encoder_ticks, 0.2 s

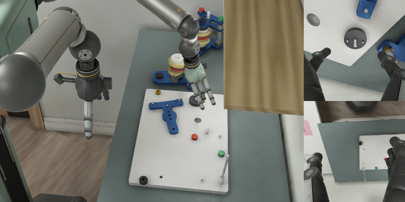R joints 131 37 -104 139 -72 30 103, 351 -134 379, 0 0 -100, 0 100 0, 126, tips 0 -75 145, 23 74 147, 0 74 147, -23 74 147. L joints 81 35 -106 69 -62 -10 60, 652 309 84, 19 10 -98, -44 90 1, 93, tips 0 56 145, 23 -101 131, 0 -54 147, -23 -102 129. Torso joints 895. Base. Camera 585 -939 1223, -6 72 -70, 100 9 0
3542,2465,862,3627,1229,2387,3217,126,0,-75,145,23,74,147,0,74,147,-23,74,147,2974,2450,843,2836,1341,1933,2736,93,0,56,145,23,-101,131,0,-54,147,-23,-102,129,895,0,0,2048

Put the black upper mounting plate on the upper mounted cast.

3542,2465,862,3627,1229,2387,3217,126,0,-75,145,23,74,147,0,74,147,-23,74,147,2972,2450,844,2835,1340,1931,2741,78,0,47,145,23,-103,129,0,-45,147,-23,-102,129,895,0,0,2048
